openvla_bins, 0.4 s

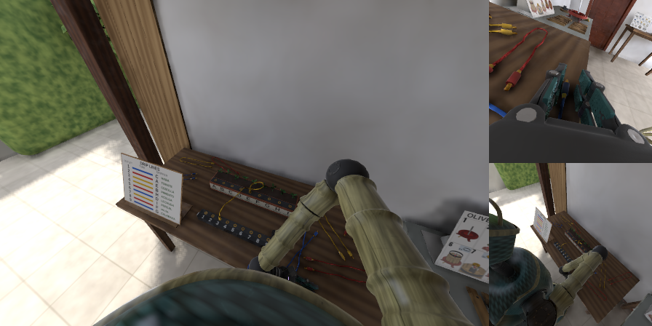R 269 523 660, 90 43 2, -28 64 -72, 26. Base. Head 23 42. Camera 859, 0 -75 -66

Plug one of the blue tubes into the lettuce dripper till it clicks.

128 125 128 129 130 128 1 128 128 128 128 128
